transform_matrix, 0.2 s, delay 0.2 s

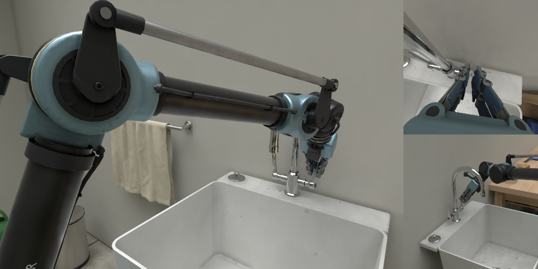R 989 460 980, 33 50 -80, 73 -67 -12, 13. Camera 536 -263 1293, 12 96 -25, 99 -13 -1
matrix: 0.596 0.731 0.331 0.989 0.548 -0.672 0.498 0.460 0.587 -0.115 -0.802 0.980; gripper: 0.013

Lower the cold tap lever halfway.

matrix: 0.487 0.734 0.474 0.969 0.397 -0.669 0.628 0.442 0.778 -0.117 -0.617 0.969; gripper: 0.008
